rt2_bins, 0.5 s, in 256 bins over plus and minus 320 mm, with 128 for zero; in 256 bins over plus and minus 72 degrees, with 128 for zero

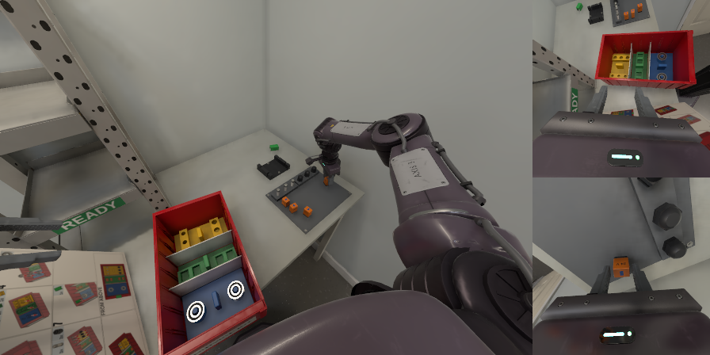R 548 -545 39, -4 -21 -98, 98 -20 0, 39. L 423 259 336, 22 -60 -77, -97 -7 -23, 50. Base. Head -24 45. Camera 130 -34 644, 64 -29 -71, -41 -91 0

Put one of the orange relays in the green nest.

0 128 128 127 128 128 128 255 128 128 128 128 128 128 140 128 128 128 128 128
